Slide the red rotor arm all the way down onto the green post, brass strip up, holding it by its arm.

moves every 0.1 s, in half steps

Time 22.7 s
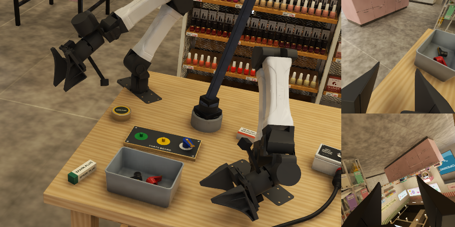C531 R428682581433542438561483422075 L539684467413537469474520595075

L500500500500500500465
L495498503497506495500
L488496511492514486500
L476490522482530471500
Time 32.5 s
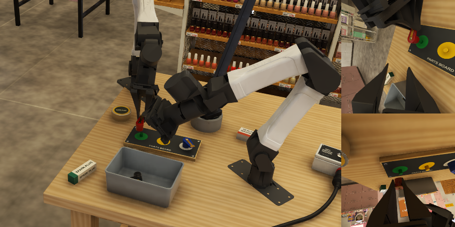C531 R498694553493570429600501491016 L499674535425557534560580498040

R500500500
hold
hold
R504496495
R508498494
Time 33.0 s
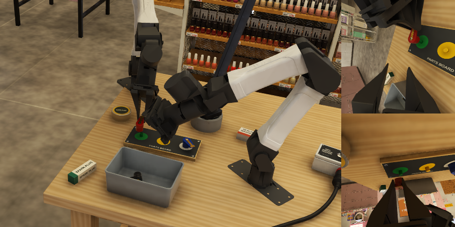C531 R498694553493569428600501491016 L499674535425557534560580498040

R510500493
R508504494
R505504497
R503500498
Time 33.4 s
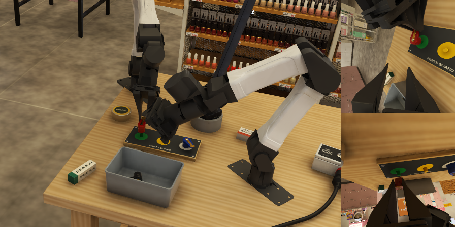C531 R500694552493569428600501492016 L499674535425557534560580498040

hold
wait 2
R502504499
R502510499
R502512499
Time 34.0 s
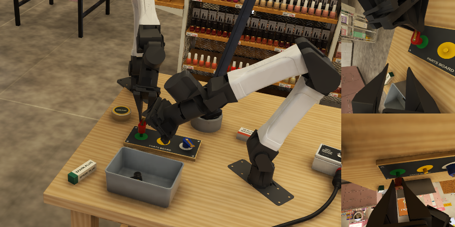C531 R500695552494569428600501492016 L499674535425557534560580498040

R500512500
R500512497
R500512497
R500514497
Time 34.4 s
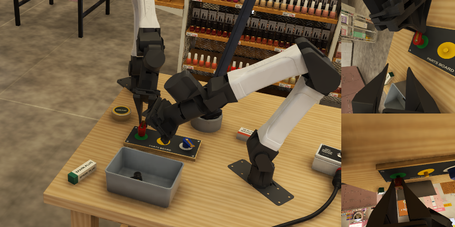C531 R500698552494569428600501492016 L499674535425557534560580498040

R499514498
R502514499
R502512499
R499510498
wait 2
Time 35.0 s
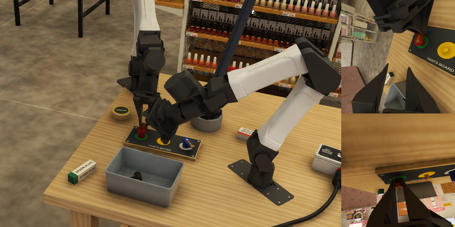C531 R500699552494569427600501492016 L499674535425557534560580498040

R500510500501500502528
hold
hold
hold
R500498500
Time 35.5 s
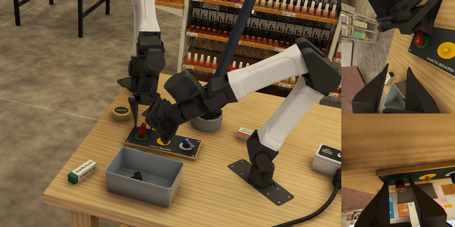C531 R500700552493569428600501492044 L499674535425557534560580498040

R500490507
R500474517
R498454528
R500434534499500498500
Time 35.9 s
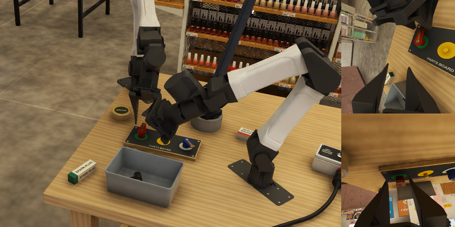C531 R500696555493569428600502492044 L499674535425557534560580498040

R501418540
R503426539
R500444534
R499468523
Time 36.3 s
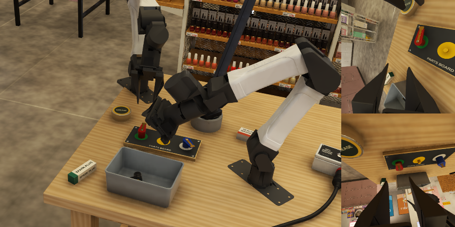C531 R500682562494569427600500492044 L499674535425557534560580498040

hold
hold
R500494500
hold
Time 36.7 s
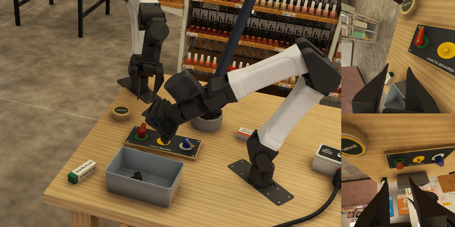C531 R500681564494569428600501492044 L499674535425557534560580498040

hold
hold
hold
hold
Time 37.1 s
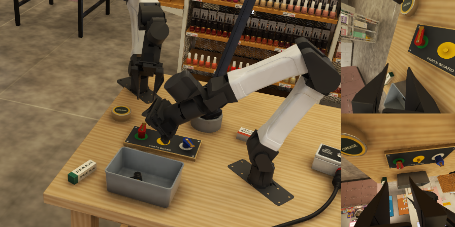C531 R500681564494569428600501492044 L499674535425557534560580498040

hold
hold
hold
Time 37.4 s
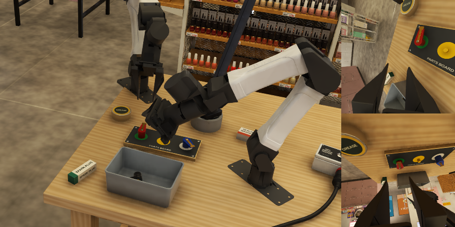C531 R500681564494569428600501492044 L499674535425557534560580498040

hold
hold
hold
hold
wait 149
done
